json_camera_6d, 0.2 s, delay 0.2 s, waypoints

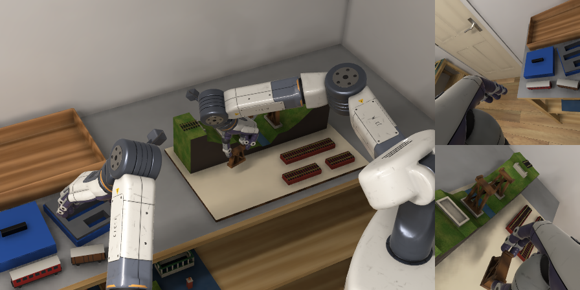R 53 9 1938, -2 77 64, 75 -41 52, 43, tips 15 18 124, 24 76 125, 6 76 125, -10 42 57, -22 41 51. L -229 135 1393, -2 77 64, 88 32 -34, 96, tips 15 12 123, 21 -106 124, 4 -106 125, -13 -107 122, -28 -104 102. Base. Camera 1373, 3 -77 -64
{"right": {"position": [0.053, 0.009, 1.938], "rotation": [-0.664, -0.491, 0.564, 0.747, -0.412, 0.521], "gripper": 0.043, "thumb": [0.015, 0.018, 0.124], "index": [0.024, 0.076, 0.125], "middle": [0.006, 0.076, 0.125], "ring": [-0.010, 0.042, 0.057], "little": [-0.022, 0.041, 0.051]}, "left": {"position": [-0.229, 0.135, 1.393], "rotation": [0.466, -0.560, 0.685, 0.884, 0.316, -0.343], "gripper": 0.096, "thumb": [0.015, 0.012, 0.123], "index": [0.021, -0.106, 0.124], "middle": [0.004, -0.106, 0.125], "ring": [-0.013, -0.107, 0.122], "little": [-0.028, -0.104, 0.102]}, "base": [0.000, 0.000, 0.000]}

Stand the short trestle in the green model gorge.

{"right": {"position": [0.043, -0.026, 1.948], "rotation": [-0.864, -0.342, 0.370, 0.503, -0.541, 0.674], "gripper": 0.029, "thumb": [0.016, 0.032, 0.122], "index": [0.023, 0.069, 0.124], "middle": [0.006, 0.069, 0.123], "ring": [-0.010, 0.041, 0.057], "little": [-0.021, 0.040, 0.052]}, "left": {"position": [-0.229, 0.135, 1.393], "rotation": [0.466, -0.560, 0.685, 0.885, 0.316, -0.343], "gripper": 0.096, "thumb": [0.015, 0.012, 0.123], "index": [0.021, -0.106, 0.124], "middle": [0.004, -0.106, 0.125], "ring": [-0.013, -0.107, 0.122], "little": [-0.028, -0.104, 0.102]}, "base": [0.000, 0.000, 0.001]}
